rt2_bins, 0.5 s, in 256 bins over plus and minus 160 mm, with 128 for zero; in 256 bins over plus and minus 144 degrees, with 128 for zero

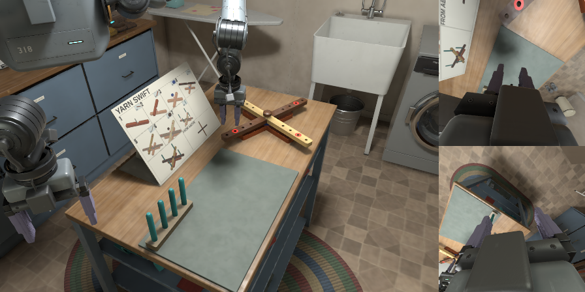R 660 -10 332, 0 0 -100, 0 -100 0, 94. L 256 475 186, 0 1 -100, 53 85 0, 36. Base. Camera 1119 132 789, -75 26 -61, 35 94 -3

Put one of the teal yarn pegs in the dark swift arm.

0 128 128 128 128 128 128 0 164 75 128 128 128 126 159 128 128 128
